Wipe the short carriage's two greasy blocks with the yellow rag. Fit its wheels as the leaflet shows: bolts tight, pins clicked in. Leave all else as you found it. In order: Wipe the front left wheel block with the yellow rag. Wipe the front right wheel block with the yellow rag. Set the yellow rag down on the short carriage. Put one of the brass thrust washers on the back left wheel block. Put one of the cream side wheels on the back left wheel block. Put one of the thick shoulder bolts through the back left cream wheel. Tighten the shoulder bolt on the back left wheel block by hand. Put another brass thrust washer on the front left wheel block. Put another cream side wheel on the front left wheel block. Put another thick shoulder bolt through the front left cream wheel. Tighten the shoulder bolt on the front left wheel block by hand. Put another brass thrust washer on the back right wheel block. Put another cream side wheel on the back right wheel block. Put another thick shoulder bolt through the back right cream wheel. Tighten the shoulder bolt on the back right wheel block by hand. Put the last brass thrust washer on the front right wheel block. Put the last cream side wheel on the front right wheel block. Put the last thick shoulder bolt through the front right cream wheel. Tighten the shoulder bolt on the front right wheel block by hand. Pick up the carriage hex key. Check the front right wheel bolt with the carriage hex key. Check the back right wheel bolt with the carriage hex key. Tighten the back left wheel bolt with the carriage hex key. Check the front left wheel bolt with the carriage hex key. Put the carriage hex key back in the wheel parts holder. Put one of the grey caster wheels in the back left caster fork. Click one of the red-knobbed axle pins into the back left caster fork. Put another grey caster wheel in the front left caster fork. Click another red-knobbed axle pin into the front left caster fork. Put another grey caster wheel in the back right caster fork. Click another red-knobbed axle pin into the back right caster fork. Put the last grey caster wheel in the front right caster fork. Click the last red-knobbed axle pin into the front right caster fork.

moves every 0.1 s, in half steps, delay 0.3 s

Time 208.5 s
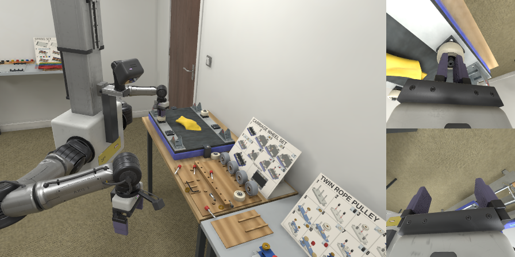C528 R465655398500600500477500403094e388630382 L459703687500600500419500559015e379658672

L500500500500620500500
Re500500498 L500500500500618500500e500500500
L500500500500620500500
L500500500500620500500e502502500
L500498500500620500500
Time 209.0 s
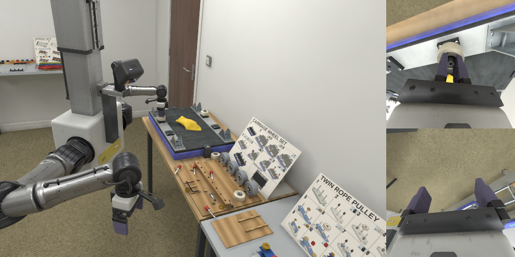C528 R465655398500600500477500403094e388630382 L459703687500600500517500598015e379658672

L500498500500620500500e500500500
L500498500500620500500
L500498500500620500500e502500500
L500498500500618500500
L500498500500608500500e502500500
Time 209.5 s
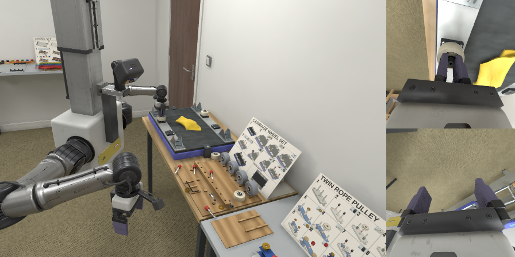C528 R465655398500600500477500403094e388630381 L459703687500600500596500527015e379658672

L500498500500592500500
L500498500500556500500
hold
hold
hold
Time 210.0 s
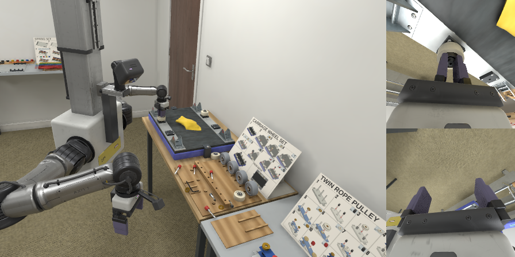C528 R465655398500600500477500403094e388630381 L459703687500600500574500433016e379657672

L500498500500500500512
hold
hold
hold
hold
hold
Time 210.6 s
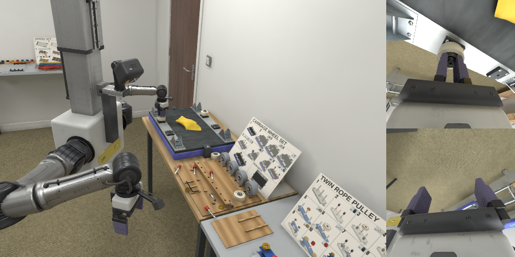C528 R465655398500600500477500403094e388630381 L459703687500600500568500426021e379657672

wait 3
L500498500
L500492500
L500486500
L500482500e500502500
L500482500
L500486500
hold
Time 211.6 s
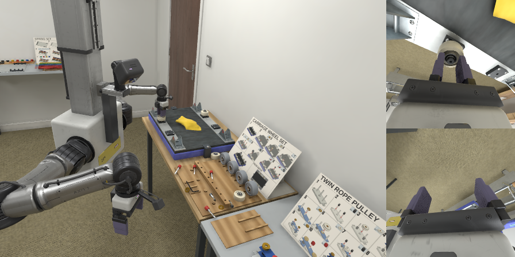C528 R465655398500600500477500403094e388630381 L459701687500600500568500426027e379656672

hold
hold
L509500483500500500512
L519498463
L532498435
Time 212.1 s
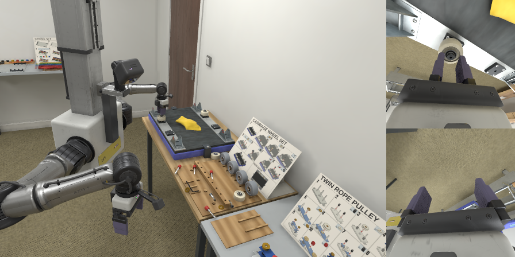C528 R465655398500600500477500403094e388630382 L459698687500600500568500426027e379656672

L543498410e536502517
L550498391e554506518
L553498384e569502523
L555498384e582498521
L555498384e596498519
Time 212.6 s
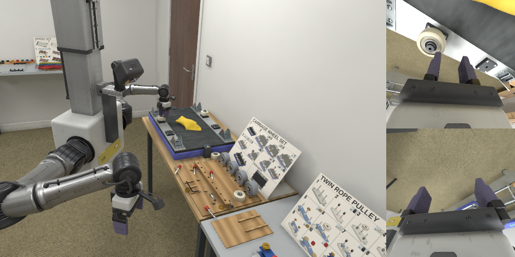C528 R465655398500600500477500403094e388630381 L465698674500600500568500426039e384656674

L556498382e609498515
L556500382e618498509
L556500382e630500501
L556500382
L555498384
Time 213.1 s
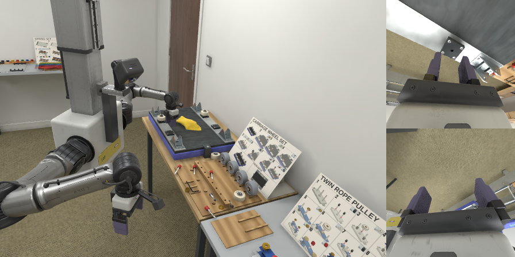C528 R465655398500600500477500403094e388630381 L480697642500600500568501426039e408656679

L555500384
L555504384
L555508384
L553512384e628502432
L553516384e622500420
